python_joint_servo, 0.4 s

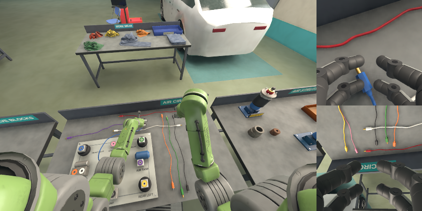R joints -19 -35 82 90 43 -144 -23, 469 -123 384, 47 -8 -88, 1 100 -8, 19, tips 18 -18 147, 18 18 147, -18 17 147, -18 -17 147. L joints -1 -9 49 32 23 -41 80, 621 159 36, 60 -13 -79, -22 -97 -1, 14, tips 18 16 145, 18 -14 145, -18 -14 144, -18 14 145. Torso joints 829. Base. Camera 110 3 890, 63 2 -78, 3 -100 0
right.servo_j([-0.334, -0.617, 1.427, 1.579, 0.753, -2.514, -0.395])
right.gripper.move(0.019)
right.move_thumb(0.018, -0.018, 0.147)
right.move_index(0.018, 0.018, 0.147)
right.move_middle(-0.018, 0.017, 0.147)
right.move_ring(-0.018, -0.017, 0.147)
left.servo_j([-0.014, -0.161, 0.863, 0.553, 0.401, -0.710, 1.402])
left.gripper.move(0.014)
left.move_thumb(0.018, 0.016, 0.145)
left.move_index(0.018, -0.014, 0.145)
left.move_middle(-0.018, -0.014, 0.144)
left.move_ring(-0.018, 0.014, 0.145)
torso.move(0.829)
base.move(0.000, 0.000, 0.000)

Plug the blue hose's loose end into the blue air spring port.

right.servo_j([-0.333, -0.614, 1.428, 1.573, 0.754, -2.514, -0.396])
right.gripper.move(0.020)
right.move_thumb(0.018, -0.018, 0.146)
left.servo_j([-0.075, -0.315, 0.835, 0.662, 0.016, -0.324, 1.720])
left.gripper.move(0.019)
left.move_thumb(0.018, 0.018, 0.146)
left.move_index(0.018, -0.018, 0.147)
left.move_middle(-0.018, -0.017, 0.147)
left.move_ring(-0.018, 0.018, 0.147)
